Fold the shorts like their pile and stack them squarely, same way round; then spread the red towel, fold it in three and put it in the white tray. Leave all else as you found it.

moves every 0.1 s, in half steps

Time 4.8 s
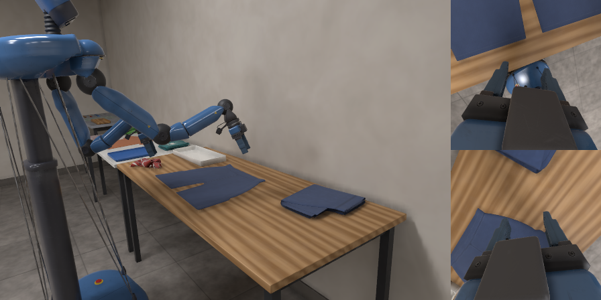C515 R521604618540591492479500402065e425575602 L397615665531595496504494400065e310600663

R467508553498510499496 L512476442504530486496
R468508551501510498500 L511476444502530485500
R469510549501510498497 L510478446501530487497
R473508542500508500500 L509480452502526489500
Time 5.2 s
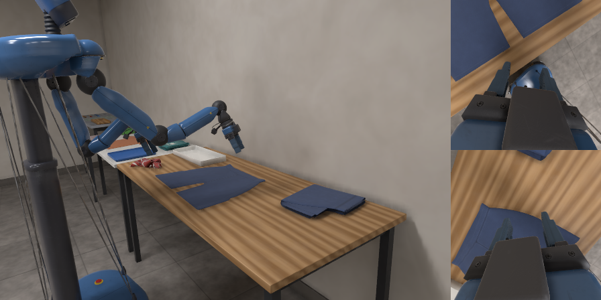C515 R513606631540591488471500404058e420577607 L400610651540591489478498402058e310600661

R479506536500506500496 L508482458502520489496
R484504528500506500500 L506486469502516492500
R488502516 L505492480500512496500
R495500509 L502496489
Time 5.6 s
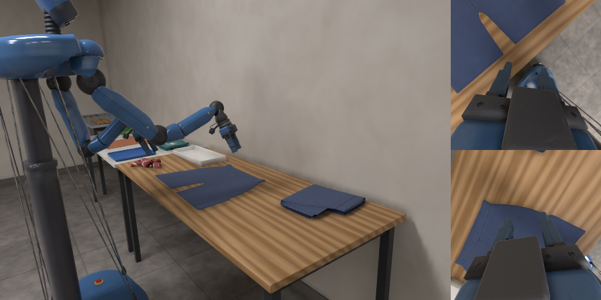C515 R510607636540591486467500405054e418578611 L401607646543589485468500405054e311600660

L499498497
R500500500
hold
hold
B499498502
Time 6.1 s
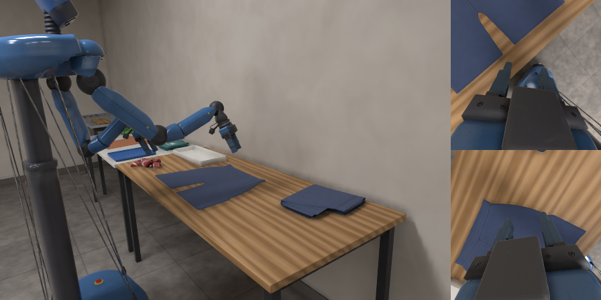C515 R510607636540591486468500405054e418578611 L401607645543589485467500405054e311600660

B498495504
B497491507
B496487510
B495483513
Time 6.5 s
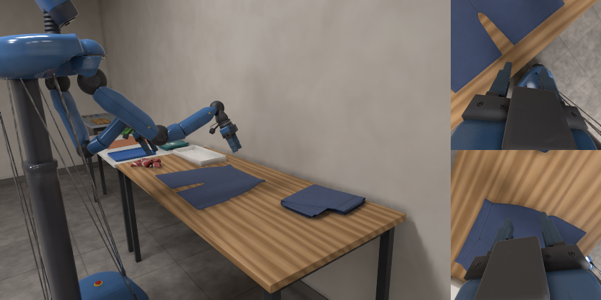C515 R511607637540591487470500405054e420578609 L402607644543589486469500405054e311600656

B494480516
B493477518
B492474521
B491471523
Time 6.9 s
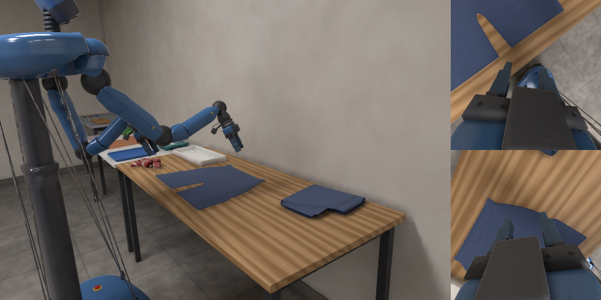C515 R514607639541591490476500403054e424578606 L405607639544589489476500403054e313600647

B490469526
B490466528
B489463530
B488460531
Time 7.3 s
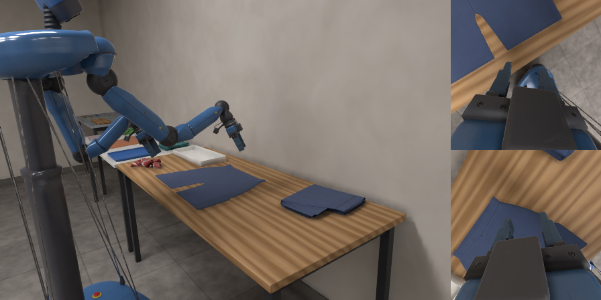C515 R518607642541591494485500401054e431578602 L409607632545589493485500401054e317600633

B488458533
B488457535
B487455536
B486453537
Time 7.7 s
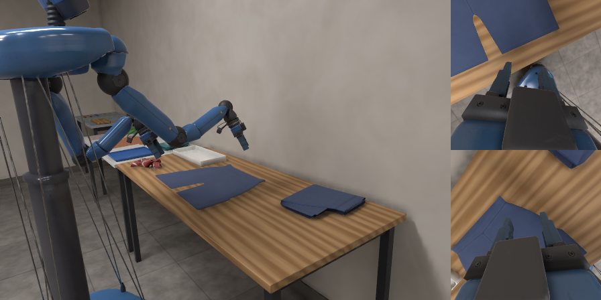C515 R523607646542591498494500400054e441578597 L415607626545589497494500400054e324600616

B486452538
B486452539
B486451539
B485450540
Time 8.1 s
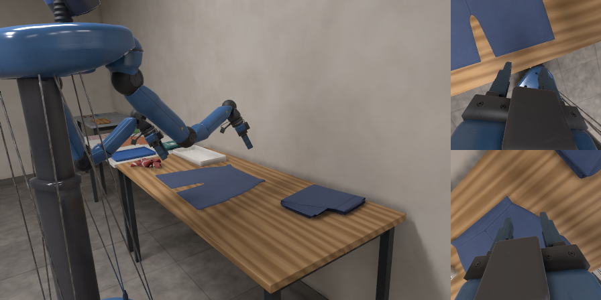C515 R527607651542591503506500400054e452578593 L423607618545589503506500400054e334600597

B485450540
B486450540
B486451540
B486451539
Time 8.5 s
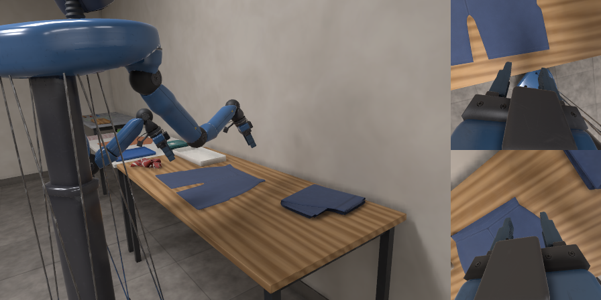C515 R531607658541591508519500402054e464578590 L432607612545589508519500402054e346600580

B486452538
B486453538
B486454537
B487456535
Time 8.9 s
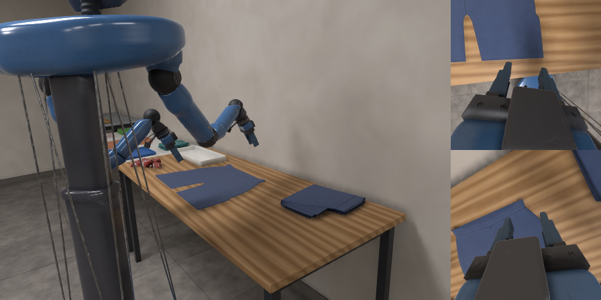C515 R535607665540591513532500405054e476578589 L443607606543589514531500405054e360600565

B488458534
B488460533
B488462531
B489464528
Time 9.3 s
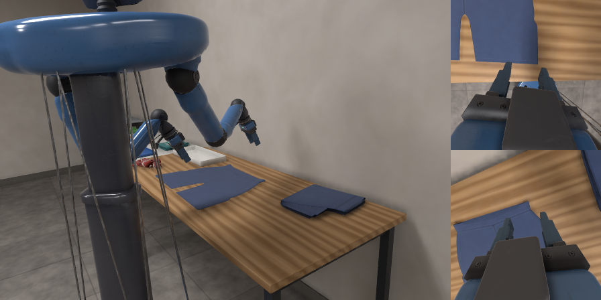C515 R537607671538591517541500409054e485578589 L451607603542589518541500409054e373600553

B490467526
B491470524
B492473522
B493476519
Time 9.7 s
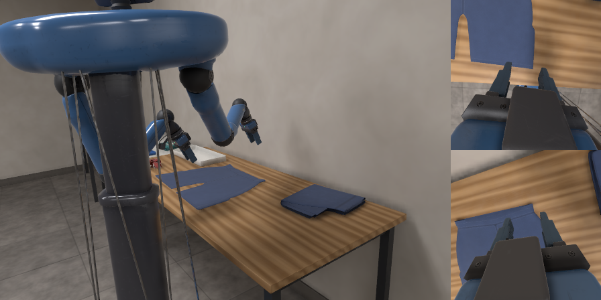C515 R538607675537591520547500412054e493578590 L457607601540589521547500412054e384600545

B493479517
B494483514
B495486511
B497489508
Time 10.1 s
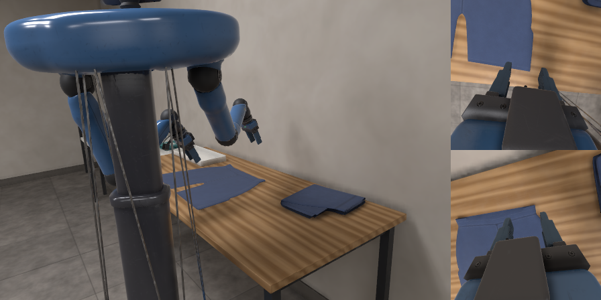C515 R538607677536591521551500414054e497578591 L461607600539589523551500414054e390600541

B498493506
hold
hold
hold
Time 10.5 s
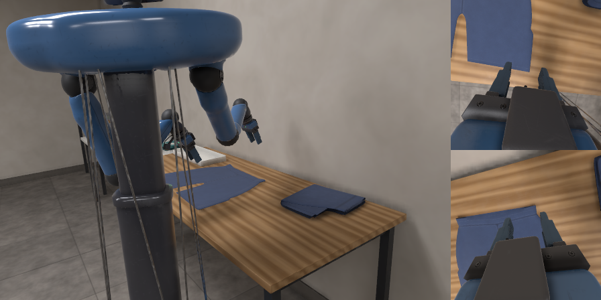C515 R538607678536591522552500414054e498578591 L461607600539589523551500414054e391600540

hold
hold
hold
hold
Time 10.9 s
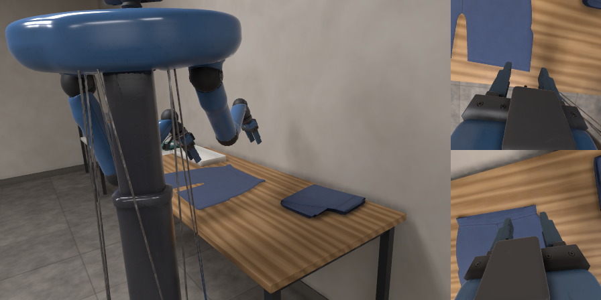C515 R538607677536591522552500414054e498578591 L461607600539589523551500414054e391600540

R500506500e500508500 L500506500e500508500
R498518499e500520500 L498518499e500520500
R498530499e500532500 L498530499e500532500
R500540500e500538500 L500540500e500538500
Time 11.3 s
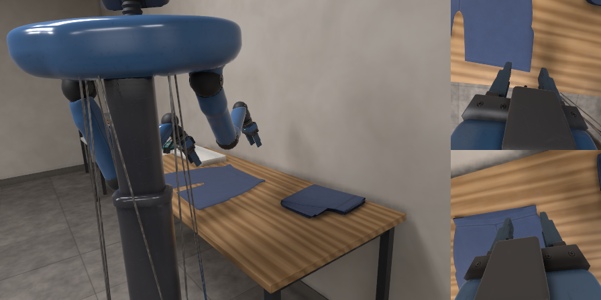C515 R538611677536591522552500414054e498582591 L461611600539589523551500414054e391604540

R500550500e499542497 L502550501e498542496
R500550500e499542497 L500550500e496542495
R500544500e500540500 L500544500e498540499
R500538500e500540500 L500540500e500540500
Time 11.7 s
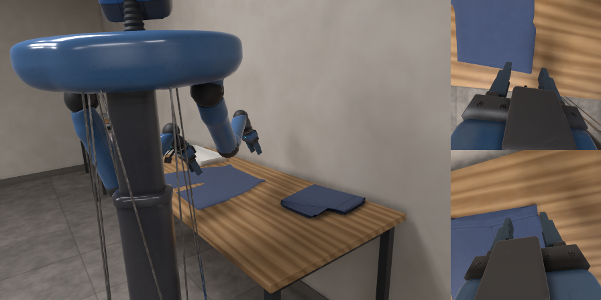C515 R538622678536591522552500414054e498591590 L461622600539589523551500414054e391613539

R500538500e500540500 L498538499e500540500
R500536500e500540500 L498536499e502540501
R500538500e500540500 L500538500e502540501
R500538500e500540500 L500538500e502540501
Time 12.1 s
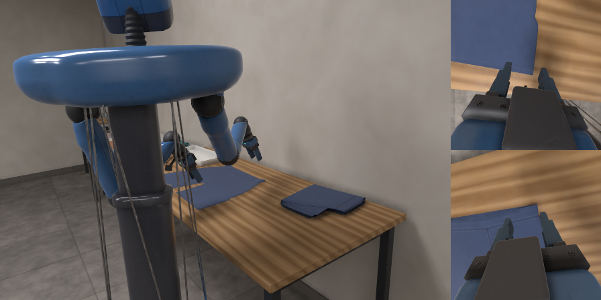C515 R538632678536591522552500414054e498600591 L461632600539589523551500414054e391622540

R501538498e500540500 L500538500e500540500
R499540497e500540500 L500540500e500540500
R498538499e500540500 L500538500e500540500
R500538500e500540500 L501540498e500540500
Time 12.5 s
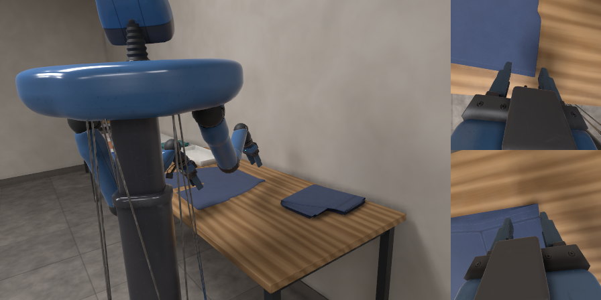C515 R538640677536591521552500414054e498609590 L461640600539589523551500414054e391631540

R500538500e500540500 L501538498e500540500
R500538500e500540500 L500536500e502540501
R500532500e501538503 L500530500e504540505
R500520500e501530503 L500520500e504532505
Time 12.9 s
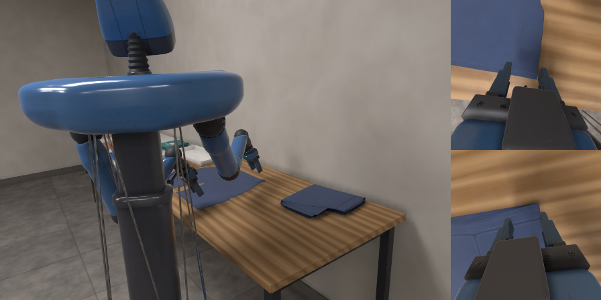C515 R538649677536591521552500414054e498618591 L461648600539589523551500414054e391640540

L500508500
R500500500
hold
hold
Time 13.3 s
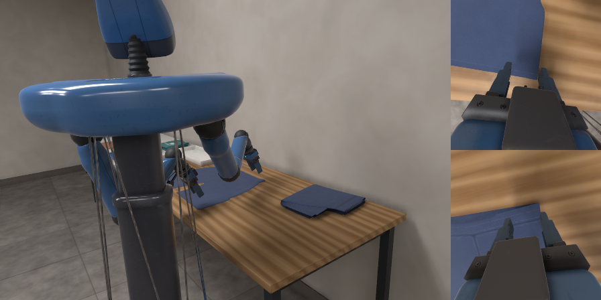C515 R538649678536591522552500414054e498620591 L461649600539589523551500414054e392642540

hold
R504506498 L502506497499500502500
R506512494499500502500 L507512492498500503500
R509518492498500503500 L510518490496500507500
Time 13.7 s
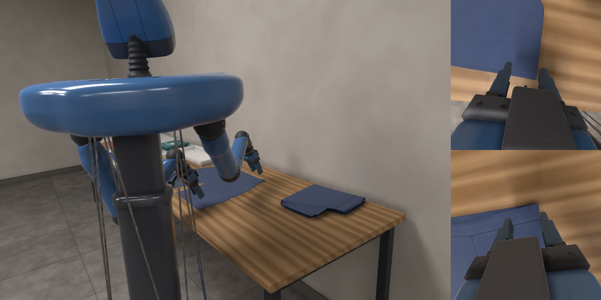C515 R539650677535591521552500414054e499620590 L462650599538590522551500414054e392642540

R512522491498500503500 L511522488495500509500
R511526493498500503500 L511526488495500509500
R507526492498500503500 L509528489495500509500
R505524496 L504528493495500509500
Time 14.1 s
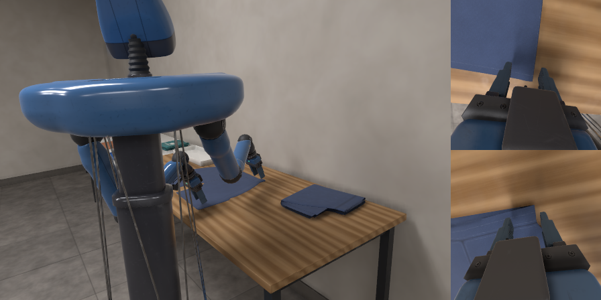C515 R541657675533592520551500414054e500621589 L464657597531593519552500414054e394642540

R501526498499502502500 L502526497496502507500
R500528500 L502528497497502505500
R500526500 L501528498498500503500
R501520498 L500522500498500503500
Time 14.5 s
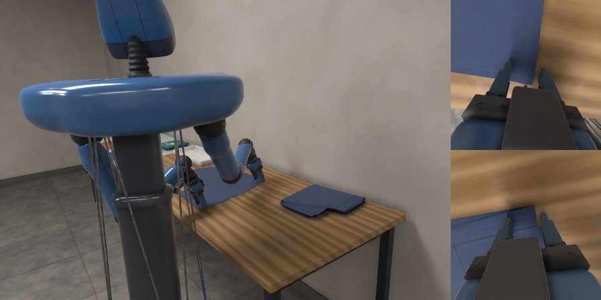C515 R541663675532593519551500414054e500621588 L464663596527595516551500414054e394642540

R500514500 L500516500
hold
hold
L500504500
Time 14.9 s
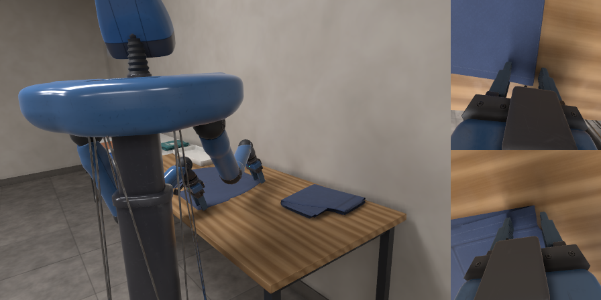C515 R541663675532593520551500414054e500622588 L464664596527595516551500414054e394642540

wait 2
R501508498 L500506500
R501510498 L500508500
hold
R500510500
hold
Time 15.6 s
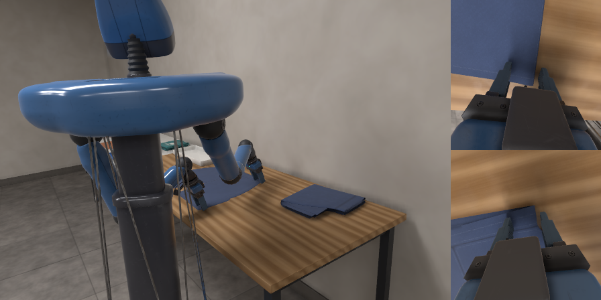C515 R541663675532593520551501414054e500622588 L464664596527595517551501414054e394642540

hold
R500510500497498501493 L500508500497498501493
hold
hold
hold
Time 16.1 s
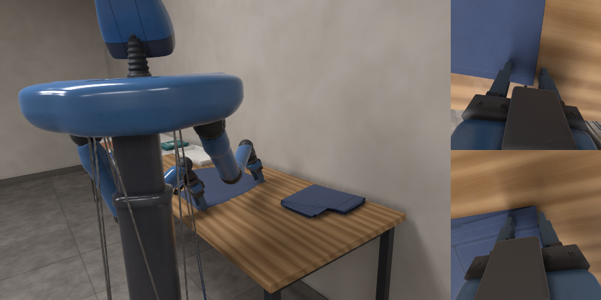C515 R541663676532593520551501414047e500622588 L464664597526595517552501414048e394642540

hold
hold
R499510497498500499493 L500508500497500501493
R497510501 L498508503
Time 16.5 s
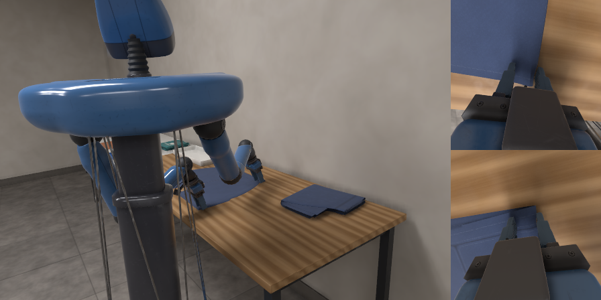C515 R541663676532592521551501414040e500622588 L464664597526595517551501414040e394642540

R498510503497500501493 L497508505498500499493
R497510505 L496508507
R497510505497500498493 L496508507497500501493
R495510509498500499500 L495508509497500501500
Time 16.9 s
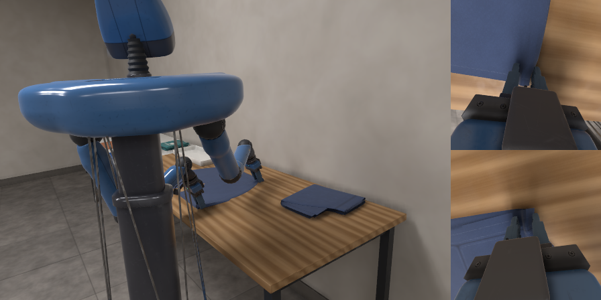C515 R540663677532592520551501414026e500621589 L464664598526595517551501414026e394642540

R496510507497500501494 L496508507497500501494
R497510510 L495508509
R497510510498500499492 L495508509498500499493
R495510509 L495508509
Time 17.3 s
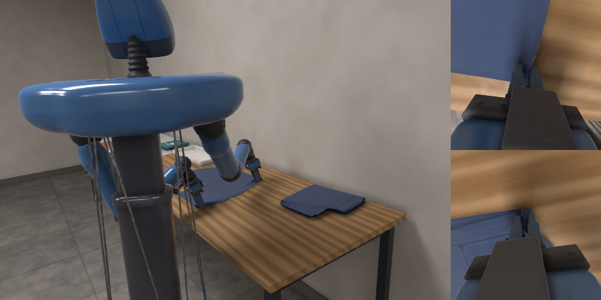C515 R539663678532593520551500414013e500620591 L463664599527595516551500414014e394642541

R496510507500500500493 L495508509497500501493
R496510507499500502494 L495508509499500502493
R496510507 L495508509499500502494
R497510510 L495510509499500502494
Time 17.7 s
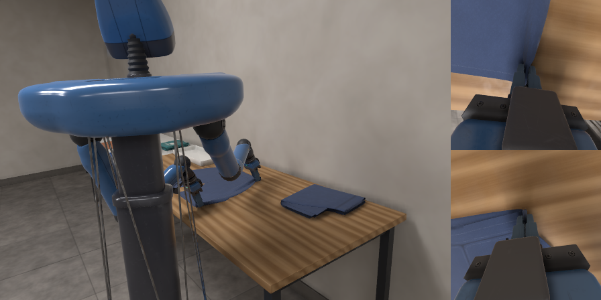C515 R539663679532593519551500414006e500619591 L462664601526595516551500414008e394641542

L497510505499500502495
L498508503
R499510502
hold
hold
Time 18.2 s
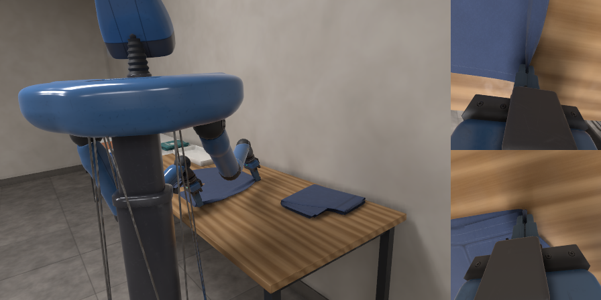C515 R539663680532593519551500414006e499618592 L462664601526595516551501414004e394641542

L499508502498500499490
hold
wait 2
R498508503 L498502503
R498504503 L496496507499498497500
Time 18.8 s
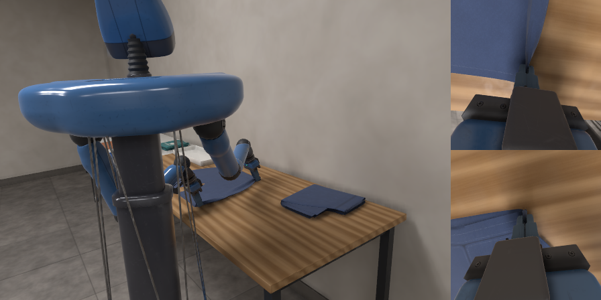C515 R538663680532593519551500414006e499618592 L462664601527595516551500414003e394641542

R498500503 L494484510499498495500
R497494505 L493474512498500492500
R497486505 L492464514499500490500
R497482505 L490458517500500488500
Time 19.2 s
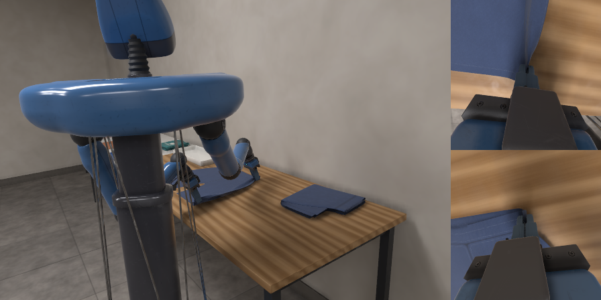C515 R538662681532593519551500414006e499618593 L460658604533593515551496414003e393641543

R497480505499500497500 L489454519501500487500
R497480505 L488452521501498487500
R496480507 L488448525501498487500
R496480507 L486448529501498487500
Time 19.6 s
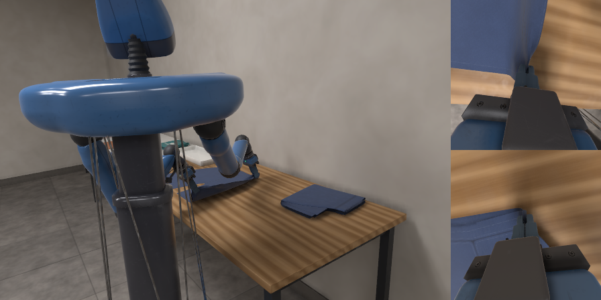C515 R537657682533593519551499414006e499616595 L458647609542589516551491415003e393640547

R497482505 L486448529503498488500
R497482505501500498500 L485448530503500488500
R497482505 L485448530503500488500
R496482507 L484448532504498486500
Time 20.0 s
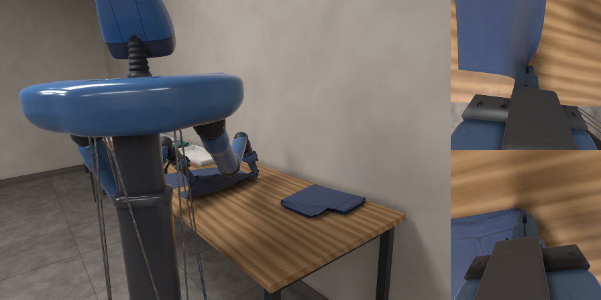C515 R537654683533592519551499414006e499615596 L454636616550585518551488415003e393638553

R496484507 L483450534504498486500
R496484507501500498500 L484454532503498488500
R496484507 L486454533503498488500
R498486508 L485454535504498489500
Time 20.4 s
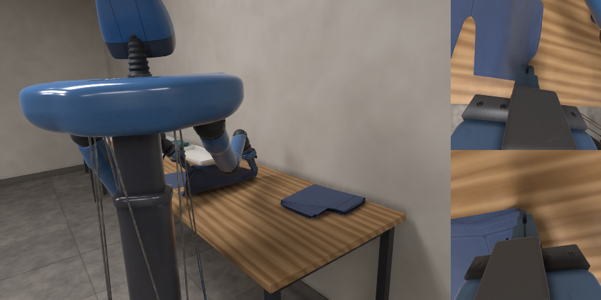C515 R536650685534592519551499414006e498613597 L451627622557579520551485415003e392636560

R498486508501500498500 L482456536504498489500
R497484510 L484458537504498489500
R497486510 L484460537504498489500
R497488510 L485462535504498489500
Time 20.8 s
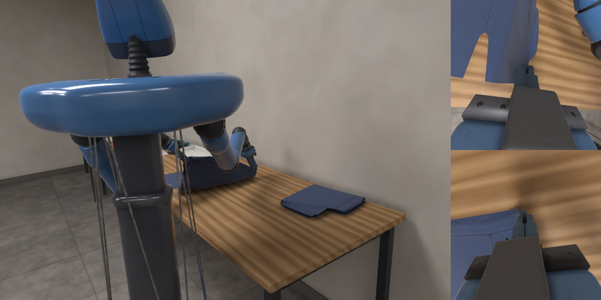C515 R535647687535592520551499414006e498611599 L447616632564573524551483415003e391633567

R496490507 L486468529503498490500
R498492508503500499500 L489474524502498492500
R499494506 L492480518504500493500
R498496503 L492486514503500495500
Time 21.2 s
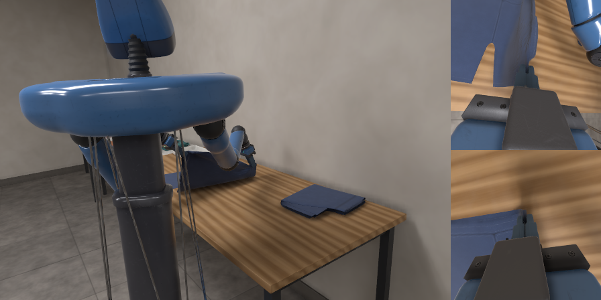C515 R534645689535591520551500414006e498609600 L444610638568568526550482415003e389630572

R499498502
hold
hold
hold
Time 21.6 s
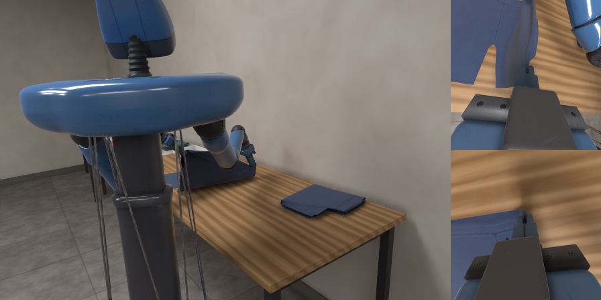C515 R534645689535591520551500414006e498609601 L444610638569567527550482415003e389630572

hold
L498498499
hold
hold
hold
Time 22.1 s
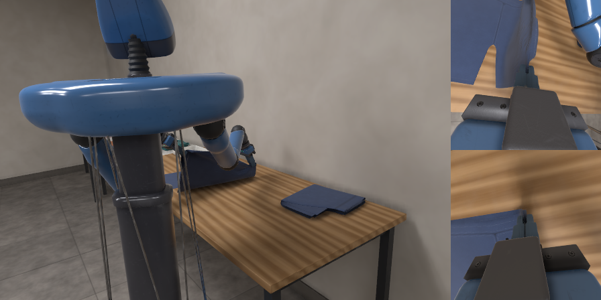C515 R534645689535592520551500414006e498609601 L444610638569567527550482415003e389630572

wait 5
B501501500
B503502500
L498498499 B507504500
B512507500
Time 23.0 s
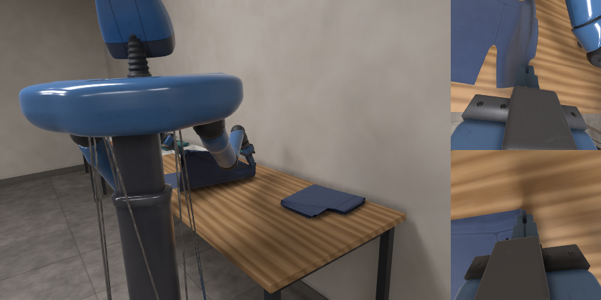C515 R533645690535592521551500414006e497609602 L444609639569567527550482415003e388630574

B517511500
B521513500
B525514500
B527516500
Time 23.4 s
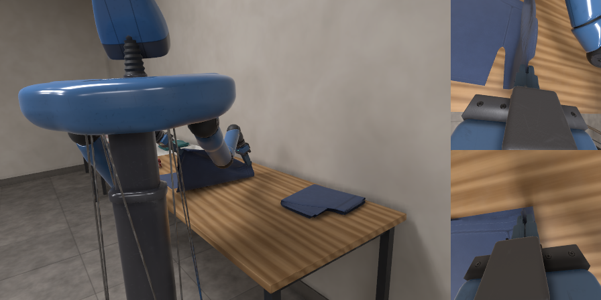C515 R527645699535591521551500414006e491609611 L437609648569567527550482415003e382630582

B529517500
B531518499
B532519499
B532520500
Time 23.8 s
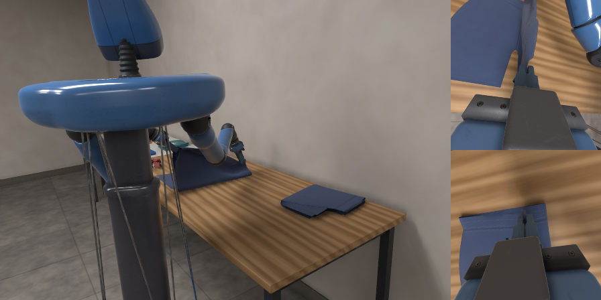C515 R519645712535591520551500414006e482609624 L429609662569567527550482415003e374630596

B531519500
B530518500
B529517500
B526516500
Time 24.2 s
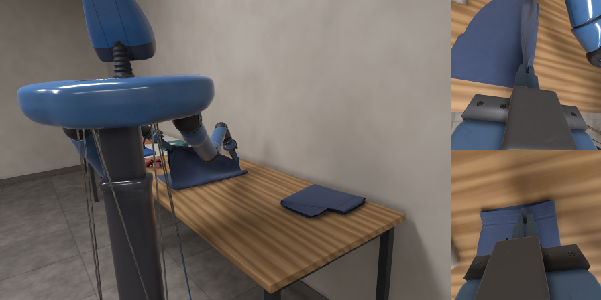C515 R509645726535591520551500414006e473609637 L419610675569567527550482415003e365630609

B523514500
B520511500
B516509500
B511507500
